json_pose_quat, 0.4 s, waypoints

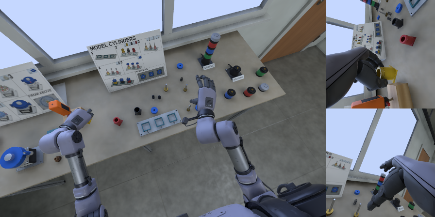R 457 -266 1124, 72 -12 -68, 57 -46 68, 96, tips 15 -12 123, 26 105 124, 5 106 125, -16 106 122, -40 102 103. L 553 293 1003, 51 30 -80, -50 87 0, 31, tips 14 -22 124, 22 -69 125, 5 -67 125, -12 -43 56, -28 -40 51. Base. Camera 213 -19 1685, 34 -12 -93, -34 -94 0
{"right": {"position": [0.457, -0.266, 1.124], "rotation": [0.254, 0.796, 0.455, 0.307], "gripper": 0.096, "thumb": [0.015, -0.012, 0.123], "index": [0.026, 0.105, 0.124], "middle": [0.005, 0.106, 0.125], "ring": [-0.016, 0.106, 0.122], "little": [-0.040, 0.102, 0.103]}, "left": {"position": [0.553, 0.293, 1.003], "rotation": [0.302, -0.246, 0.918, 0.081], "gripper": 0.031, "thumb": [0.014, -0.022, 0.124], "index": [0.022, -0.069, 0.125], "middle": [0.005, -0.067, 0.125], "ring": [-0.012, -0.043, 0.056], "little": [-0.028, -0.040, 0.051]}, "base": [0.000, 0.000, 0.000]}

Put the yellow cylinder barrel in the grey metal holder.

{"left": {"position": [0.553, 0.293, 1.002], "gripper": 0.016, "thumb": [0.016, -0.039, 0.120], "index": [0.021, -0.059, 0.123], "middle": [0.005, -0.060, 0.123], "little": [-0.027, -0.040, 0.051]}, "base": [0.000, -0.008, 0.000]}
